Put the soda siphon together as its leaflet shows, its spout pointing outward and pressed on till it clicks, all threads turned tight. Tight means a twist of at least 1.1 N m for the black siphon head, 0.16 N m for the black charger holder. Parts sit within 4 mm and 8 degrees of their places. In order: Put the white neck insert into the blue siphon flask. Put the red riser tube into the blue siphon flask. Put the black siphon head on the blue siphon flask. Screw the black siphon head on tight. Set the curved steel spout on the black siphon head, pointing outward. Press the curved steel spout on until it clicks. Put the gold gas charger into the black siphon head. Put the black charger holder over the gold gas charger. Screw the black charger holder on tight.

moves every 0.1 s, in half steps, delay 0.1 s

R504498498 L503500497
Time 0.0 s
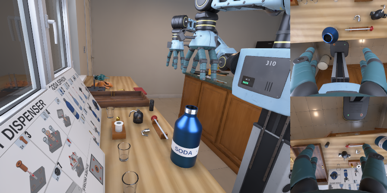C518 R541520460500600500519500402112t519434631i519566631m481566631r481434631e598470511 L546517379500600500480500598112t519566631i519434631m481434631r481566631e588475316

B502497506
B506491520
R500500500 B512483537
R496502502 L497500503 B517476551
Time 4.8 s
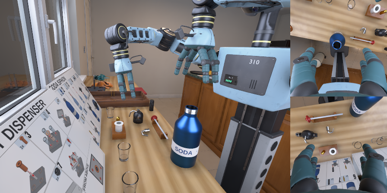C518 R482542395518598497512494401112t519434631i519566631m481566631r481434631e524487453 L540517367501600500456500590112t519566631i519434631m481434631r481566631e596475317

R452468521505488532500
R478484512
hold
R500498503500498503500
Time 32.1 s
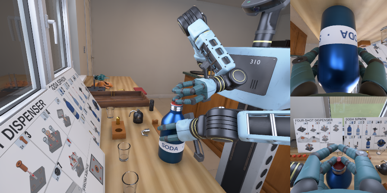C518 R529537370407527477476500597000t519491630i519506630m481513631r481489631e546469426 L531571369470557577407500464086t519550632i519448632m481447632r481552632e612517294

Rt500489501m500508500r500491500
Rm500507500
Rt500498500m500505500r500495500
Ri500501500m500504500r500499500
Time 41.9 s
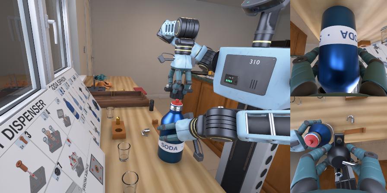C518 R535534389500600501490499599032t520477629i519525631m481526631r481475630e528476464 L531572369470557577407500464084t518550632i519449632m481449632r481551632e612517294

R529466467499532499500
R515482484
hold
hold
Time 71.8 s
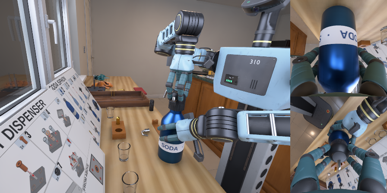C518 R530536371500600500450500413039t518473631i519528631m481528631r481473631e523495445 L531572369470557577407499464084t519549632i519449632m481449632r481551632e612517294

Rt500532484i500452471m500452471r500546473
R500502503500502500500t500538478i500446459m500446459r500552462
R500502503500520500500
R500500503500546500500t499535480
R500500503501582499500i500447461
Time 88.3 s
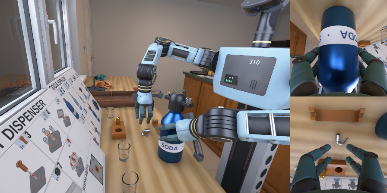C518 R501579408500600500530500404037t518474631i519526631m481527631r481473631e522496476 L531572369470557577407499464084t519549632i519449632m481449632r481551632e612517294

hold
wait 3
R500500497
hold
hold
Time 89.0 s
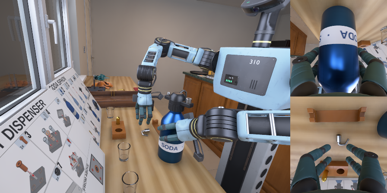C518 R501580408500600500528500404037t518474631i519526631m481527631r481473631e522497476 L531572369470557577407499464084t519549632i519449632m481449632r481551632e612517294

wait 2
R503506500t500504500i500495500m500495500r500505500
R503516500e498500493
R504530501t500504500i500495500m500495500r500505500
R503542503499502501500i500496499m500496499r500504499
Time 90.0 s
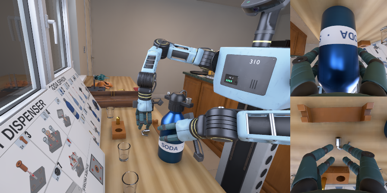C518 R502589408500600500527500404021t518480630i519517630m481517630r481482630e521499474 L531572369470557577407499464084t519549632i519449632m481449632r481551632e612517294

R503532500r500496501
R501522499t500498501
R500512500
hold
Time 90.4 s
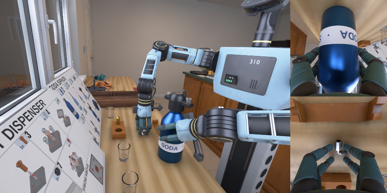C518 R502595408500600500527500404024t518480631i519520631m481520631r481480631e520502472 L531572369470557577407499464084t519549632i519449632m481449632r481551632e612517294

hold
Rt500505500i500491500m500490500r500510500
hold
Ri500495500m500495500r500504500
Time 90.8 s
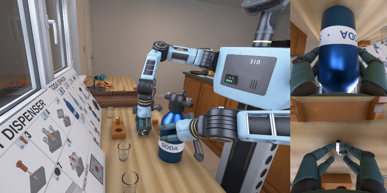C518 R502595408500600500527500404020t518481631i519517631m481517631r481483631e520503472 L531572369470557577407499464084t519549632i519449632m481449632r481551632e612517294

Ri500499500m500496500r500504500
Rt500503498i500495498m500497498r500503498
Rt500506497i500490496m500492496r500508496
Rt500508497i500486494m500489495r500511495
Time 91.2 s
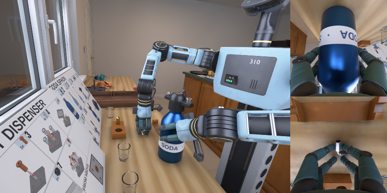C518 R502595408500600500527500404016t518483631i519515631m481511630r481489630e520503472 L531572369470557577407499464084t519549632i519449632m481449632r481551632e612517294

Ri500487495
Rm500495498r500505498
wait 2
R500492500
R501480499
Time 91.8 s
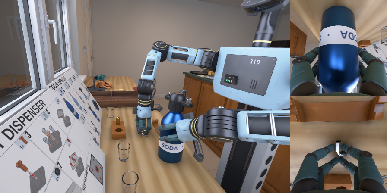C518 R502595408500600500527500404014t518484630i519514630m481506628r481494628e520503472 L531572369470557577407499464084t519549632i519449632m481449632r481551632e612517294

R504454496499490504500
R510428490497476509500
R518400484493452513500
R525380477491432519500e518444533
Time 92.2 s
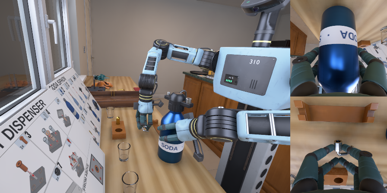C518 R503588407497600499534500406014t518484630i519514630m481506628r481494628e521500474 L531572369470557577407499464084t519549632i519449632m481449632r481551632e612517294

R530364471485414522500e524444545
R532358467482406522500
R533354465478400520500
R533352465475400518500
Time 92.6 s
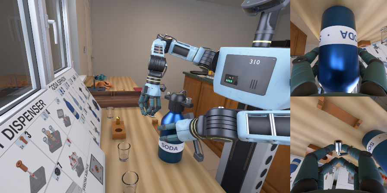C518 R507566402489598487573499432014t518484630i519514630m481506628r481494628e524491481 L531572369470557577407499464084t519549632i519449632m481449632r481551632e612517294

R533352465472398515500
R532352464471398511500
R530354462469398506500
R533360460468398502500e503494503
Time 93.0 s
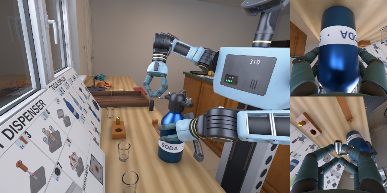C518 R512542396494594467598500481014t518484630i519514630m481506628r481494628e528488489 L531572369470557577407499464084t519549632i519449632m481449632r481551632e612517294

R542380447467398497500
R553404432467398491500
R564438415469400487500
R571468405471406484500
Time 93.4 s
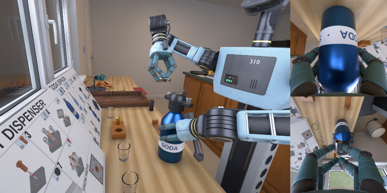C518 R519523387518587455593500537014t518484630i519514630m481506628r481494628e527487487 L531572369470557577407499464084t519549632i519449632m481449632r481551632e612517294

R566488413478424485500
R552496431484444488500
R533498460488466492500
hold
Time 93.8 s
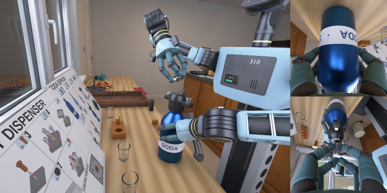C518 R529521374543580458570500571014t518484630i519514630m481506628r481494628e523490472 L531572369470557577407499464084t519549632i519449632m481449632r481551632e612517294

hold
hold
hold
R501500499
hold
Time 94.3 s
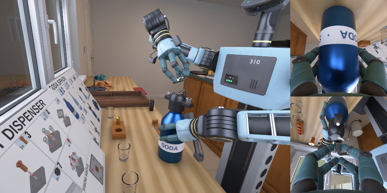C518 R531520373546578458567501574014t518484630i519514630m481506628r481494628e522491469 L531572369470557577407499464084t519549632i519449632m481449632r481551632e612517294

R499502501496502493500
R493504507485502483500
R485506513471500467500
R478510520456500450500
R472512526445500436500
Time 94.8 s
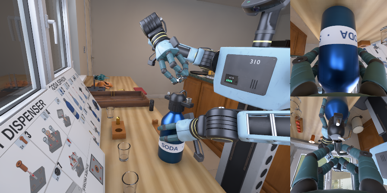C518 R530521373551572453567501574014t518484630i519514630m481506628r481494628e521495472 L531572369470557577407499464084t519549632i519449632m481449632r481551632e612517294

R468514528439500431500e503604549
R468516528436502431500
R470518523437502432500
R474520522445502439500
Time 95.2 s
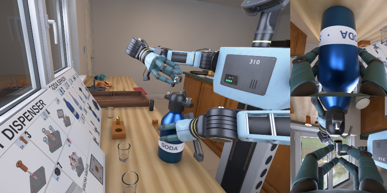C518 R526522377570532437567500574014t518484630i519514630m481506628r481494628e521511480 L531572369470557577407499464084t519549632i519449632m481449632r481551632e612517294

R479518516456502450500
R486514512469502465500
hold
R499504501491500492500
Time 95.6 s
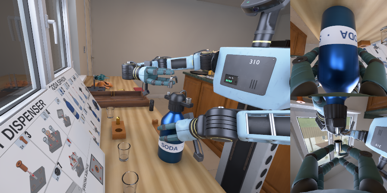C518 R523524380573493432568501574014t518484630i519514630m481506628r481494628e523524481 L531572369470557577407499464084t519549632i519449632m481449632r481551632e612517294

R501502499496500496500
hold
hold
R501502501501500501500
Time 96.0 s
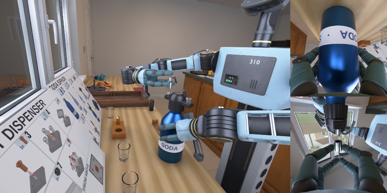C518 R522524380573487433568501573014t518484630i519514630m481506628r481494628e524526481 L531572369470557577407499464084t519549632i519449632m481449632r481551632e612517294

R503504500
R503510500503500503500
R503516500503500503500
R503520500
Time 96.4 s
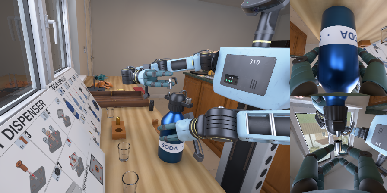C518 R522525380573488433568501573014t518484630i519514630m481506628r481494628e524526481 L531572369470557577407499464084t519549632i519449632m481449632r481551632e612517294

R503522500
R503520500501500501500
R501516499
R500510500
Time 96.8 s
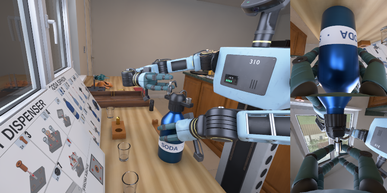C518 R523528380573489432568501573014t518484630i519514630m481506628r481494628e524527481 L531572369470557577407499464084t519549632i519449632m481449632r481551632e612517294

hold
hold
hold
R501504499
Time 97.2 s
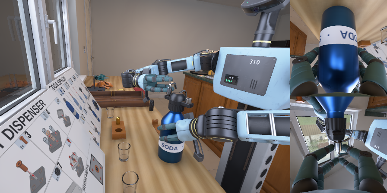C518 R523530380573490432568501573014t518484630i519514630m481506628r481494628e524528481 L531572369470557577407499464084t519549632i519449632m481449632r481551632e612517294

R501508499t500506499i500491497m500497499r500503499
R501508499t500502500i500497499m500499500r500501500
Rt500499500i500501500m500501500r500499500
Rt500497500i500503500m500503500r500497500
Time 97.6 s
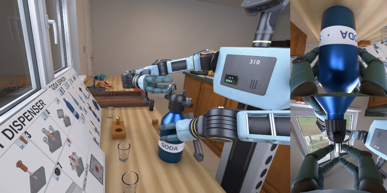C518 R523531380573490432568501573015t518484631i519514631m481507628r481493628e524528481 L531572369470557577407499464084t519549632i519449632m481449632r481551632e612517294

Rt500495500i500504500m500505500r500495500
Rm500504500r500496500
Rt500499500i500503500m500508501r500493501
Ri500503500m500508502r500492502
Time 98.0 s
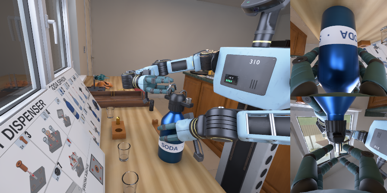C518 R523531380573490432568501573023t518479631i519518631m481511628r481489628e524528481 L531572369470557577407499464084t519549632i519449632m481449632r481551632e612517294

Rt500501500m500508502r500492502
Rt500499500m500506502r500494502
Rt500499500r500496501
Ri500501500r500497501
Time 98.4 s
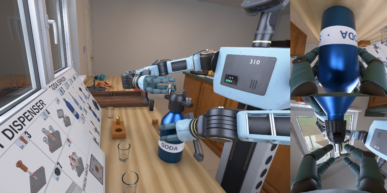C518 R523531380573490432568501573025t518479631i519521631m481519630r481481630e524528481 L531572369470557577407499464084t519549632i519449632m481449632r481551632e612517294

hold
Rm500501500
hold
R500500503
R494502506
R486502515
R477504522
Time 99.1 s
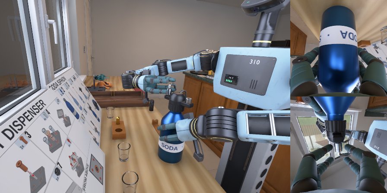C518 R522531380573490432568501573027t518479631i519522631m481521631r481479631e524528481 L531572369470557577407499464084t519549632i519449632m481449632r481551632e612517294

R470498529
R466490533501498501500
R470476532506492506500
R482462527512484514500
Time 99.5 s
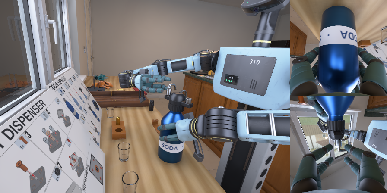C518 R518531385573490432568501573027t518479631i519522631m481521631r481479631e524528482 L531572369470557577407499464084t519549632i519449632m481449632r481551632e612517294

R502448521521470528500
R523440516528456543500
R540434513533446556500
R550432509533440564500e482400425 Le494504503
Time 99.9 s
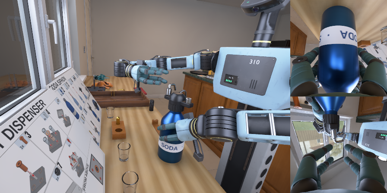C518 R517524389582505443557501582027t518478631i519522631m481521631r481479631e522521478 L531572369470557577407499464084t519549632i519449632m481449632r481551632e612517294

R554432507529438571500
R555432508523436574500
R554438507516436576500
R551444504509436578500e519394433
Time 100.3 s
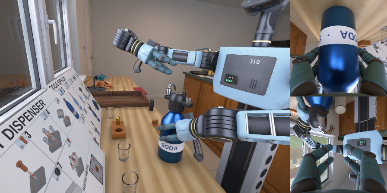C518 R525514391586545476526502597027t518478631i519522631m481521631r481479631e519505467 L531572369470557577407499464084t519549632i519449632m481449632r481551632e612517294

R541462495503436578500e531388441
R525486482496438576500e538392448
R508510471488438577500e543400458
R492532462481436575500e539422471
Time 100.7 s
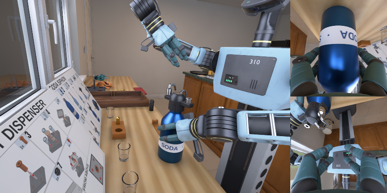C518 R532508391562578505489502599027t518478631i519522631m481521631r481479631e523488457 L531572369470557577407499464084t519549632i519449632m481449632r481551632e612517294

R482544458475438573500e528446485
R478550457471438569500
R479546464470446557500
R484536471474458545500
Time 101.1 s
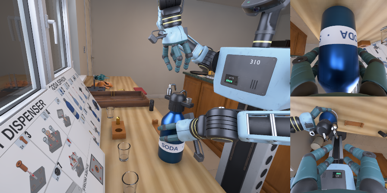C518 R529515385523597510455501589027t518478631i519522631m481521631r481479631e528477453 L531572369470557577407499464084t519549632i519449632m481449632r481551632e612517294

R490524482481472529500
R494514489488484516500
R498506496
hold
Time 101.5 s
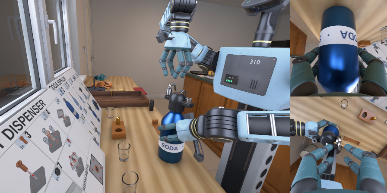C518 R526520381501600502438499579027t518478631i519522631m481521631r481479631e528477455 L531572369470557577407499464084t519549632i519449632m481449632r481551632e612517294

hold
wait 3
R500502503
hold
hold
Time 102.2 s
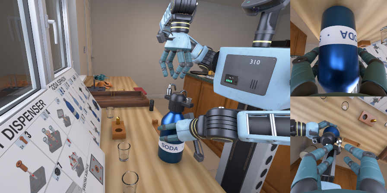C518 R526520381500600500438500578027t518478631i519522631m481521631r481479631e528477456 L531572369470557577407499464084t519549632i519449632m481449632r481551632e612517294

hold
R500506500500498500500m500499500r500501500
R500516500500496500500t500504499i500495499m500494499r500506499
R500526500500494500500t501500500i500500501m500499500r500501500
R499534501500492500500t500503499i500495499m500495499r500505499
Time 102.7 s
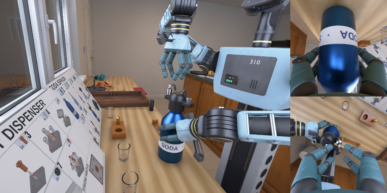C518 R526522381500600500437500577024t518480631i519520630m481519631r481481631e528477456 L531572369470557577407499464084t519549632i519449632m481449632r481551632e612517294

R499538501t500500501i500501500m500502500r500498500
R501538501
R500532500
R500524500t500505500i500496501m500496501r500504501
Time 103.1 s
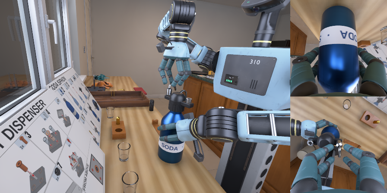C518 R526527381500600500434500575023t519480631i519520631m481520631r481481631e526480456 L531572369470557577407499464084t519549632i519449632m481449632r481551632e612517294

R500516500i500496501m500496501
Ri500496500m500496500
Rt500503499i500497499m500497499r500503499
R500500503500498500500t500501500i500498500m500498500r500502500
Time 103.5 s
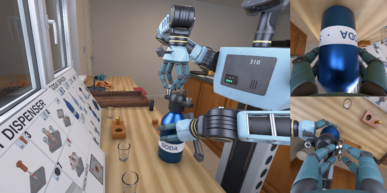C518 R526530380500600500434500575015t519485631i519516631m481516631r481484632e526481456 L531572369470557577407499464084t519549632i519449632m481449632r481551632e612517294

R500500503500488500500
R497500503500476500500
R496500504500458500500
R494500506500444500500
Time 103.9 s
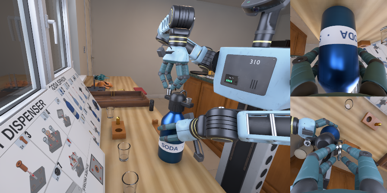C518 R526530381500600500428500570013t519486631i519515631m481515631r481486631e526481457 L531572369470557577407499464084t519549632i519449632m481449632r481551632e612517294

R494500506500434500500e497506503
R493500504500428500500
R493500504500426500500
R492500503500426500500
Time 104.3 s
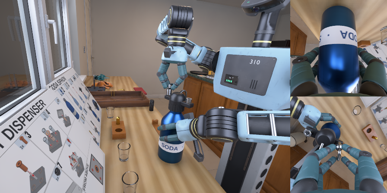C518 R525530381500600500408500540013t519486631i519515631m481515631r481486632e525483457 L531572369470557577407499464084t519549632i519449632m481449632r481551632e612517294

R493500502500428500500
R492500500500428500500
R492500500500428500500
R492500500500426500500
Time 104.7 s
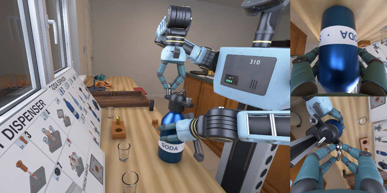C518 R523530382500600500400500500013t519486631i519515631m481515631r481486632e524485457 L531572369470557577407499464084t519549632i519449632m481449632r481551632e612517294

R493500499500426500500
R493500499500426500500
R494500497500428500500e498506493
R493500496500430500500
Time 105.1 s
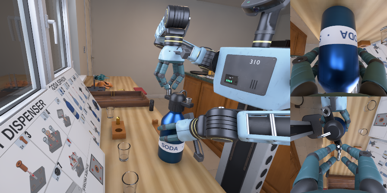C518 R522530381500600500409500460013t519486631i519515631m481515631r481486632e523487457 L531572369470557577407499464084t519549632i519449632m481449632r481551632e612517294

R494500497500438500500
R497500497500450500500
R499500499500468500500
hold
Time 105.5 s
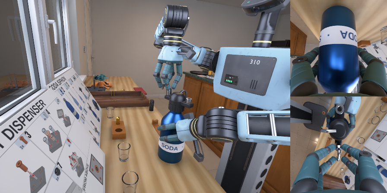C518 R521530381500600500427500432013t519486631i519515631m481515631r481486632e523488456 L531572369470557577407499464084t519549632i519449632m481449632r481551632e612517294

hold
hold
hold
R503498497496504496500
R507494493491510492500
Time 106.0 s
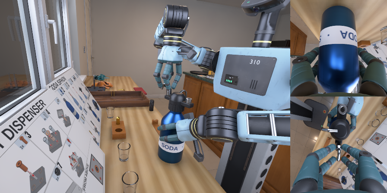C518 R521530381500600500430500429013t519486631i519515631m481515631r481486632e523488456 L531572369470557577407499464084t519549632i519449632m481449632r481551632e612517294

R511492488485516486500
R517490485483520483500
R518494484484516485500
R517498483488512489500
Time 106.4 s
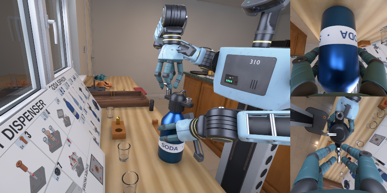C518 R523529379505600494425500434013t519486631i519515631m481515631r481486632e523489457 L531572369470557577407499464084t519549632i519449632m481449632r481551632e612517294

R514504485
R511504488
R507504493
hold
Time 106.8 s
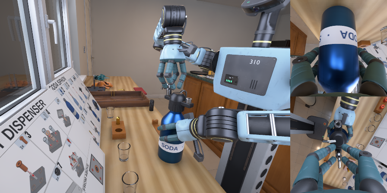C518 R525529376510599488422500438013t519486631i519515631m481515631r481486632e522491457 L531572369470557577407499464084t519549632i519449632m481449632r481551632e612517294

hold
Rt500505500i500495500m500494500r500506500
hold
Rt500505500i500495500m500494500r500506500
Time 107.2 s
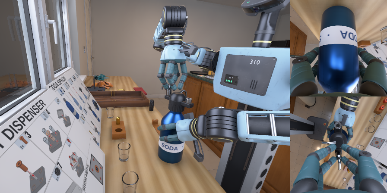C518 R526529376510599488422500438009t519488631i519513631m481512631r481488632e522491457 L531572369470557577407499464084t519549632i519449632m481449632r481551632e612517294

Rt500505500i500494500m500499500r500501500
Rt500505500i500495500r500501499
R501502499t500501499i500499499m500496498r500504498
R503504497t500503498i500494497m500490496r500511496
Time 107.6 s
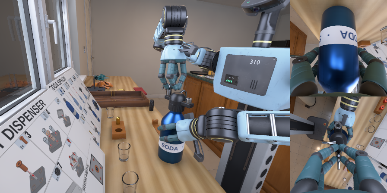C518 R526529375510599488422500438000t519494631i519508632m481511632r481489632e522491457 L531572369470557577407499464084t519549632i519449632m481449632r481551632e612517294

Rt500508495i500486492m500482492r500519492
Rt500514493i500479488m500475487r500526486
Rt500508496i500487493m500483492r500518491
Rt500501500i500497499m500493497r500508497
